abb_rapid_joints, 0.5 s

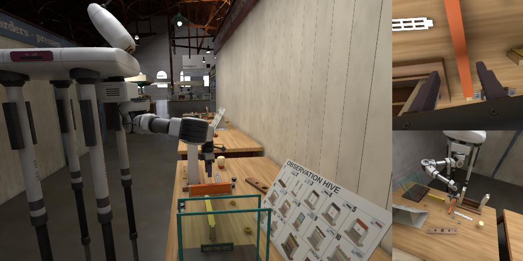R joints 51 90 -105 132 -100 78 77, 579 89 128, 1 1 -100, 9 -100 -1, 55. Torso joints 674. Base. Camera 466 -934 560, 5 98 -19, 100 -6 -3
MoveAbsJ [50.6,90.5,-105.0,131.9,-100.3,78.0,77.0], vmax, fine, tool0;
g_MoveTo 55.3;
Set_torso [673.8];
Set_base [0.0,0.0,0.0];

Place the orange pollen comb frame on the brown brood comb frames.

MoveAbsJ [50.9,87.7,-111.1,130.6,-106.0,75.7,78.5], vmax, fine, tool0;
